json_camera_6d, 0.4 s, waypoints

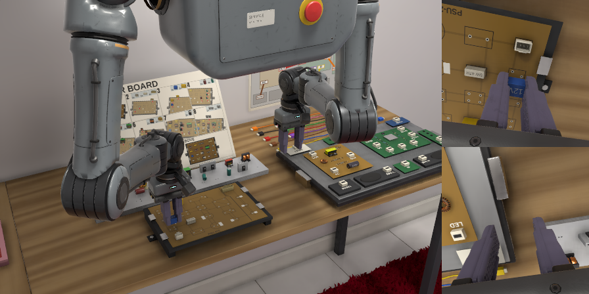R 208 -3 1535, 2 87 49, -90 23 -38, 42. L -123 179 1309, 2 87 49, -90 23 -38, 19. Base. Camera 840, -2 -87 -49
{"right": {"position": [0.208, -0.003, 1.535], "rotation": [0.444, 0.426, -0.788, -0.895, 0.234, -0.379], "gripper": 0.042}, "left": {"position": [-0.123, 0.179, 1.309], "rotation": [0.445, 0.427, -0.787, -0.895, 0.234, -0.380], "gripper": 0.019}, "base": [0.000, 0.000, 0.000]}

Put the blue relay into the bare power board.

{"right": {"position": [0.208, -0.003, 1.535], "rotation": [0.444, 0.426, -0.788, -0.896, 0.234, -0.379], "gripper": 0.042}, "left": {"position": [-0.124, 0.191, 1.315], "rotation": [0.443, 0.435, -0.784, -0.896, 0.236, -0.375], "gripper": 0.000}, "base": [0.000, 0.000, 0.000]}
